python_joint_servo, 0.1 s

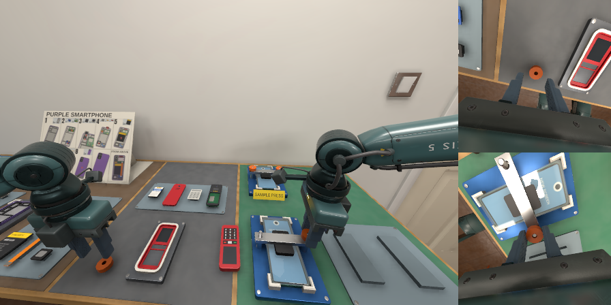R joints 137 38 -128 121 -61 69 164, 369 -155 892, 1 0 -100, 99 -14 1, 29. L joints 124 81 -110 135 103 -96 56, 302 306 882, 0 -1 -100, 5 -100 1, 41. Torso joints 247. Base. Camera 121 7 1207, 90 7 -43, 8 -100 0
right.servo_j([2.390, 0.655, -2.239, 2.111, -1.061, 1.197, 2.854])
right.gripper.move(0.029)
left.servo_j([2.171, 1.422, -1.926, 2.349, 1.802, -1.675, 0.977])
left.gripper.move(0.041)
torso.move(0.247)
base.move(0.000, 0.000, 0.000)

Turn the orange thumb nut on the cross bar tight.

right.servo_j([2.390, 0.654, -2.241, 2.112, -1.063, 1.194, 2.862])
right.gripper.move(0.020)
